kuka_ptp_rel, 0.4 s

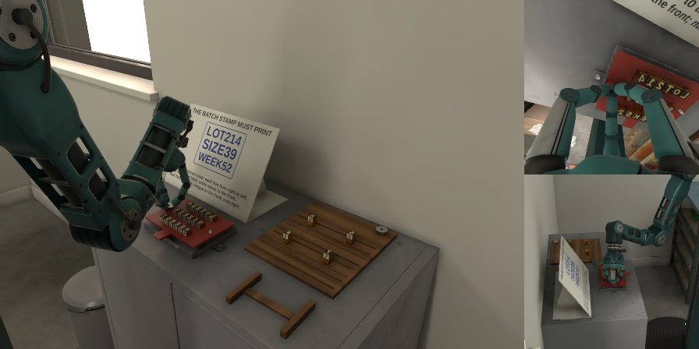R joints -40 15 106 32 -95 135, 351 305 954, 0 0 -100, 11 -99 0, 13, tips 0 -15 152, 13 7 152, -13 7 152. Torso joints 764. Base. Camera 89 -520 1426, 49 76 -43, 84 -54 0

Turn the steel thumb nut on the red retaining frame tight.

PTP_REL {A1 -4.96, A2 -2.61, A3 5.31, A4 -19.58, A5 7.40, A6 28.53}
GRIP(12.9)
